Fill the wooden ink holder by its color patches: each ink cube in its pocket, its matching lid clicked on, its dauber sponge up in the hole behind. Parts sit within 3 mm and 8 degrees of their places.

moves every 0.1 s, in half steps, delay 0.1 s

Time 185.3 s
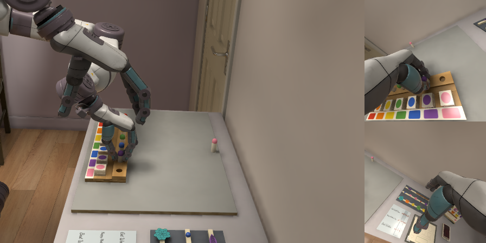C526 R465582424500600500600500506119t521486652i530630654m506630655e340571384 L462665520504600497405502469008t521456653i534428655m508429654e437606628

Lt501497499i499503499
L500502500t500501500i500501500m500501500
Li500499500m500499500
hold
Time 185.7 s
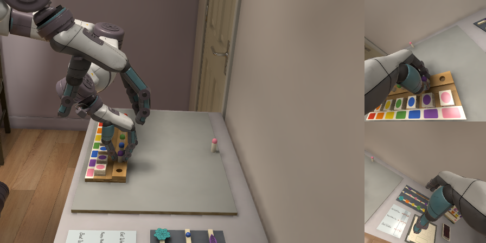C526 R465582424500600500600500506119t521486652i530630654m506630655e340571384 L462665520504600497405502469009t521457653i534427655m508429654e436606628

Lt500501500i500499500m500498500
Li500499500m500498500
Lt500505500i500495500m500494500
Lt500506500i500493500m500493500
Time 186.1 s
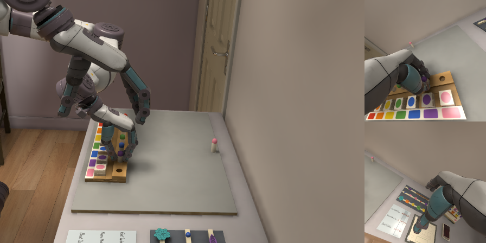C526 R465582424501600500600499506119t521486652i530630654m506630655e340571384 L462665520504600497405502469012t521458653i534426655m508427654e436606629

Li500495500
hold
hold
hold
